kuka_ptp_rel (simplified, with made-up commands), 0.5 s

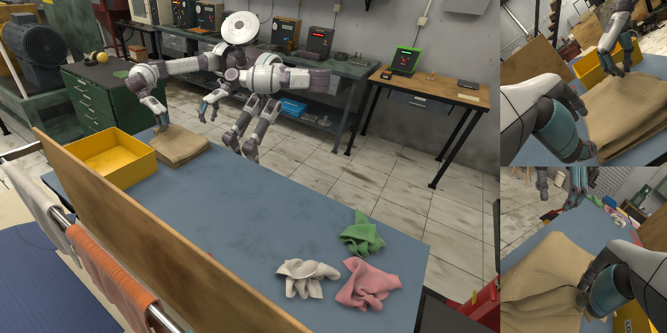R joints 124 25 -77 71 112 -71 -47, 864 33 116, 1 6 -100, 1 100 6, 2, tips 22 49 151, 29 71 154, 6 72 154. L joints -22 116 66 133 53 -64 76, 695 208 165, 26 -2 -97, -96 7 -26, 50, tips 22 -23 154, 30 -93 155, 6 -93 155. Torso joints 268. Base. Camera 1586 1126 825, -65 -45 -61, -60 80 5

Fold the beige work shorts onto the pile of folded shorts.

R: PTP_REL {A1 0.61, A2 -0.33, A3 0.21, A4 -0.30, A5 0.16, A6 -0.50, A7 0.38}
R: GRIP(0.0)
L: GRIP(49.8)
